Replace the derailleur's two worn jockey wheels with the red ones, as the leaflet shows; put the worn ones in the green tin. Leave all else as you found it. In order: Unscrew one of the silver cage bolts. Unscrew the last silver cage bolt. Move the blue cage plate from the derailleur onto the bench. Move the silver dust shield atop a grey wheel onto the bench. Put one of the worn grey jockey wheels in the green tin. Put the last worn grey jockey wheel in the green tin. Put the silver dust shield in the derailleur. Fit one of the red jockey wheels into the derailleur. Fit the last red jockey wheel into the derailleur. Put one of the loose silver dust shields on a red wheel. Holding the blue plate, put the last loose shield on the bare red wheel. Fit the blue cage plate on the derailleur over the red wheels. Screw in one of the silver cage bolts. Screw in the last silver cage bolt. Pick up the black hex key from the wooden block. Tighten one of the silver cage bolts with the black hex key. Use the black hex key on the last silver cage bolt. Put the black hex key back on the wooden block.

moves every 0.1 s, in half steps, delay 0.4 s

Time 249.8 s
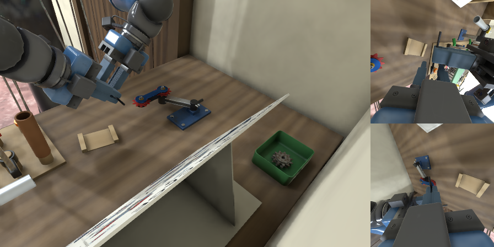C543 R463579356552571548448571452003e370544377 L453581361448571452448429452030e442544458

hold
hold
hold
R500500500500502500500
hold
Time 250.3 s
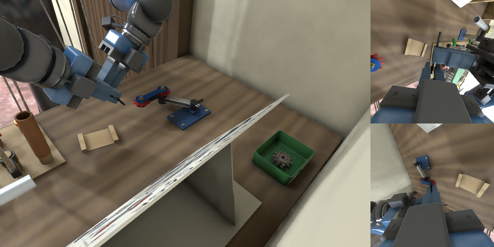C543 R463579356552571548448571452003e370544377 L453581361448571452448429452004e442544458

hold
R500500500500500500523
hold
hold
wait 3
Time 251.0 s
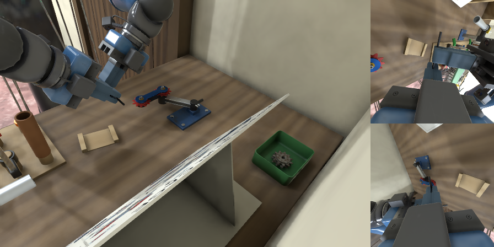C543 R463579356552571548448571452003e370544377 L453581361448571452448429452004e442544458

R494492495
R484476485
R466462476 L511502509507494498500
R448454472498500496500 L530506526521488493500
